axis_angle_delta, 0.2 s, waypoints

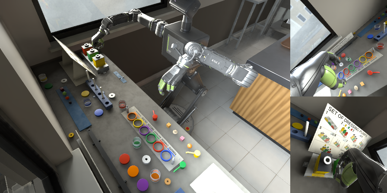R 480 -489 174, 0 0 -100, 96 -27 0, 2, tips 18 34 106, 18 57 108, 6 45 63, -10 43 56, -22 42 51. L 425 327 348, -1 0 -100, -100 0 1, 58, tips 15 -11 124, 24 -83 125, 7 -83 125, -10 -40 66, -22 -39 60. Base. Camera 872 785 962, -38 -57 -73, -83 55 1

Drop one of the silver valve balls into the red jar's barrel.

right position: 1.1 -4.9 0.0; rotation: -0.38 -0.19 -0.90 0.8; gripper: 0.0; thumb: 0.0 0.4 -0.3; index: 0.1 -0.7 -0.3; middle: 0.0 0.0 0.0; ring: 0.0 -0.1 0.0; little: 0.1 -0.1 0.0
left position: 0.0 0.0 0.0; rotation: -0.97 -0.21 0.10 0.1; gripper: 5.7; thumb: 0.0 -0.1 0.0; index: 0.0 0.0 0.0; middle: 0.0 0.1 0.0; ring: 0.0 -0.1 -0.1; little: 0.1 0.0 -0.1
base: 0.0 0.0 0.0
